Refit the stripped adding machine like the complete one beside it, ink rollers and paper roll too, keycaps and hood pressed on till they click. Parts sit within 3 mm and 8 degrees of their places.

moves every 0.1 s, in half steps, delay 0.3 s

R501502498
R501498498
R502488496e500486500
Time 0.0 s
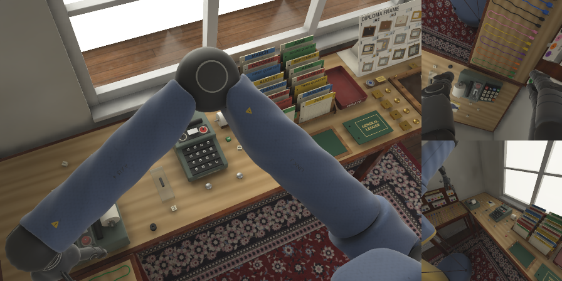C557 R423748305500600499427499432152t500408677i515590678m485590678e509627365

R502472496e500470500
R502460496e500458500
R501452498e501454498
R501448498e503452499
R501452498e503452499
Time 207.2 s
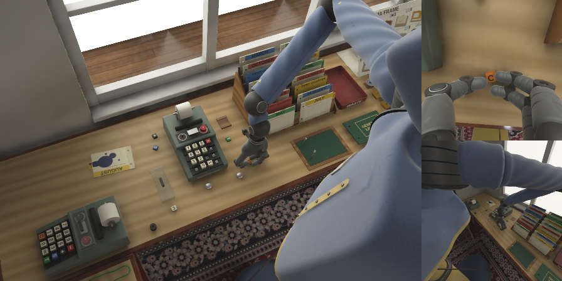C557 R558837443500600500590500544008t500481659i515515660m485509659e617689510

R500498497m500498499
R500484497t500505498i500495498
R500468497
R495448496501502498500m500499500
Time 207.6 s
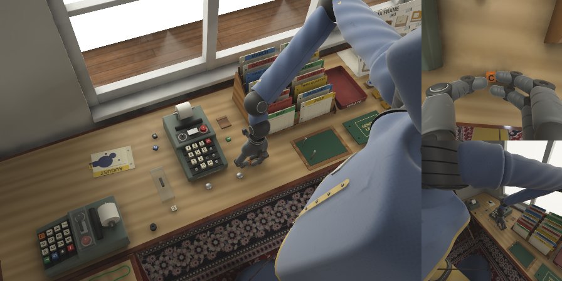C557 R557836443500600500590500544007t500481659i515515661m485506659e617689510

R485434493i500494497
R463434489501504498500e468456506
R441444482500506497500
R414456474501510496500
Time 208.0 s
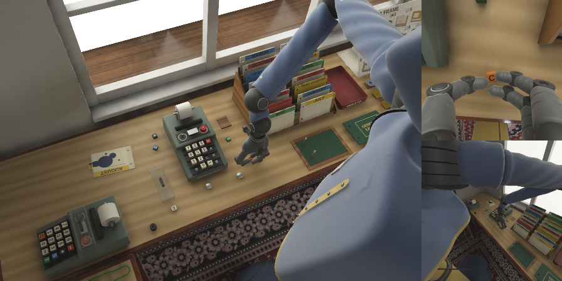C557 R557828443500600500590500543006t500482659i515516661m485505659e617684511

R392468469502512494500
R376480464502514494500e363490467
R370488462504514495500e365494461
R375496462504514495500e376498457
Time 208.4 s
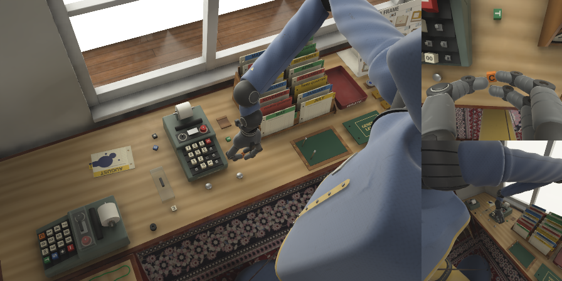C557 R542817439501600500592499538006t500482659i515516661m485505659e598679509

R386502465502512497500e393502455
R406506471502510497500
R427508477501508498500
R455508486500506500500
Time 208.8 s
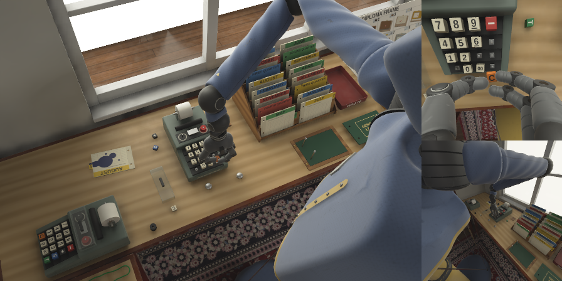C557 R516814432506600501596494528006t500482659i515516661m485505659e570679500

R476506492
hold
hold
R500500497
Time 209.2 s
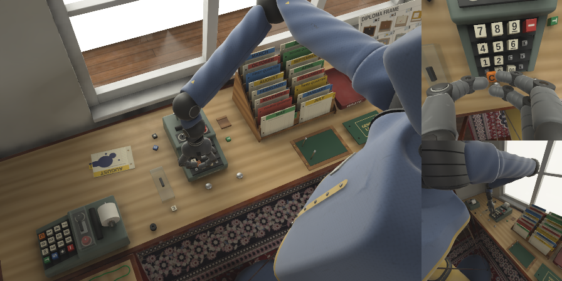C557 R502816428507600501597492523005t500482659i515516661m485505659e561681495

hold
hold
hold
hold
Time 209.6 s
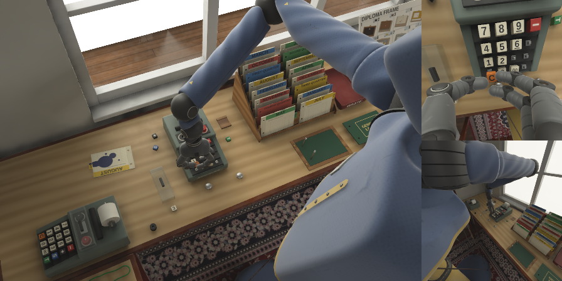C557 R501816428507600501597493523005t500482659i515516661m485505659e560681494

R501504496
R501508496
R499514494500498500500i500493496
R499516494
R499518494
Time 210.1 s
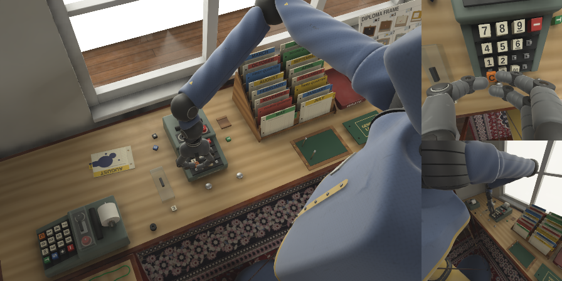C557 R501817427507600501597493523005t500482659i515516661m485505659e560682494

R501520496
R500518497
R500514497
R500508497
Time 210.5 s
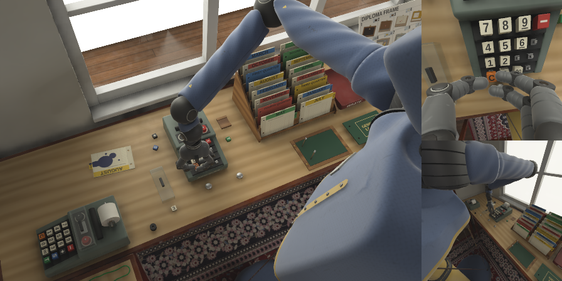C557 R501820427507600501597493524006t500482659i515516661m485505659e560684493

R501506498
hold
hold
hold
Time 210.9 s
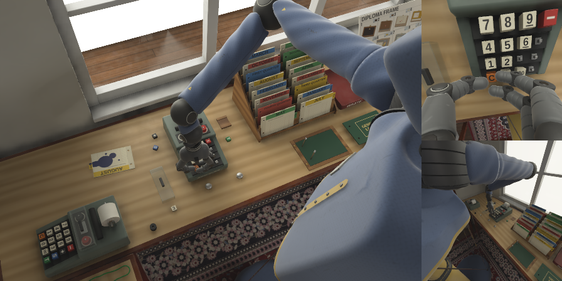C557 R501822427507600501597493524006t500482659i515516661m485505659e560685493

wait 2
Rt500502499i500497498
Rt500500501i500499500
Rt500498500i500502500m500502500
Rt500497500i500503500m500503500
Rt500495499i500506500m500509500
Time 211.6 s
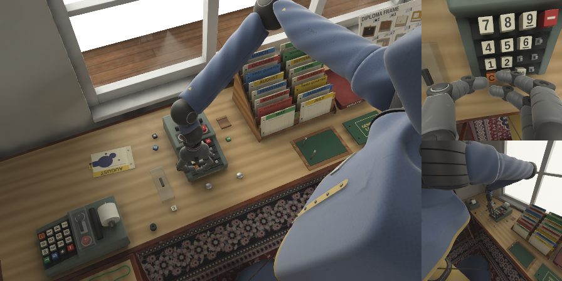C557 R501823427507600501597493524006t500482660i515515661m485505659e560685493

Rt500488500i500513499m500520501
Rt500491500i500510499m500519501
hold
Rt500499499
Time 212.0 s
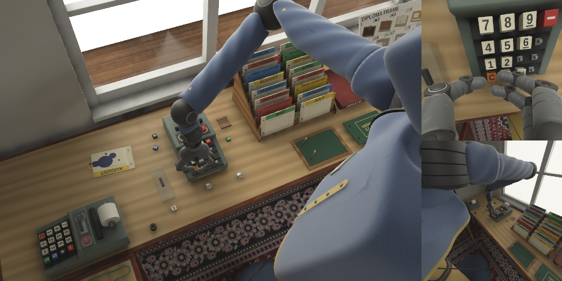C557 R501823427507600501597493524020t500475659i515522661m485514659e560685493

hold
hold
hold
R500496497i500499500
R499488494
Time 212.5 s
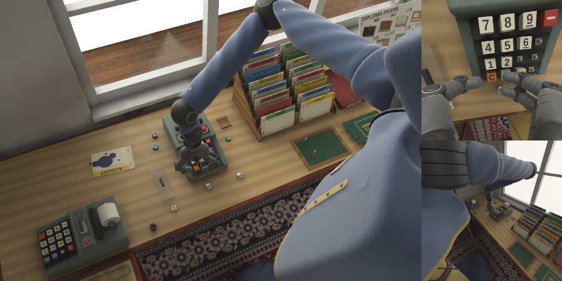C557 R501823427507600501597493524035t500470658i515528660m485527660e560685493

R496480489500498500500
R490478480
R482482461500496503500
R473494441500494503500
R462506422500492503500e442510460
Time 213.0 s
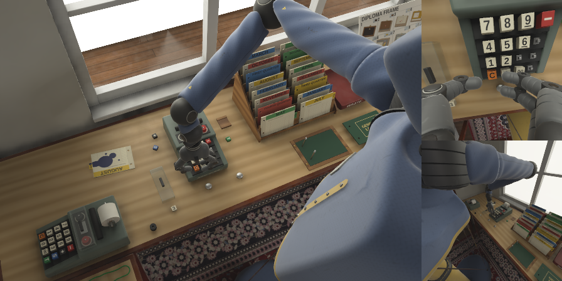C557 R500819425507600501597493525035t500470658i515528660m485527660e558684493

R453516408499490504500e434514451
R450522401498490506500
R453528403498490506500
R459532415499492504500
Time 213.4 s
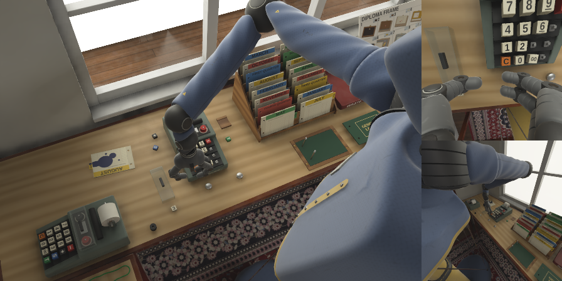C557 R493819413505600501596495529035t500470658i515527660m485527660e547686484

R467532431499494504500
R477528452499496504500
R486520472
R494512485499498502500
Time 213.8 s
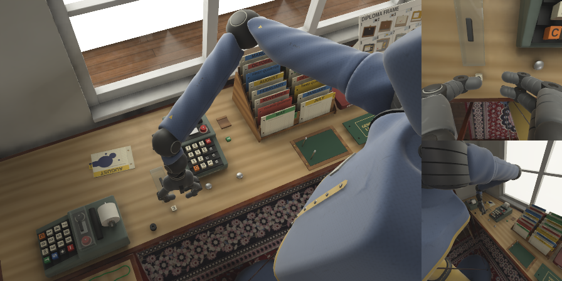C557 R483826392501600500593499536035t500470658i515527660m485527660e535693472

hold
R500502497
hold
hold
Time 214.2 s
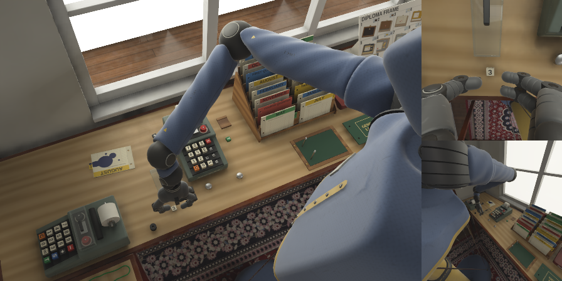C557 R481828389500600500593500537035t500470658i515527660m485527660e533696469

hold
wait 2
R501518498t500505500i500495500m500495500
R500536500
R501540498i500495500
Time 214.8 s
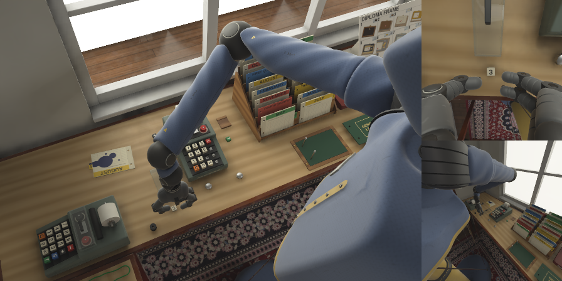C557 R481828389500600500593500537035t500470658i515527660m485527660e533696469

R500532497t500503500i500495500m500495500
R501520498i500495500
R501508498t500503500i500495500m500496500
Rt500504500i500495500m500495500
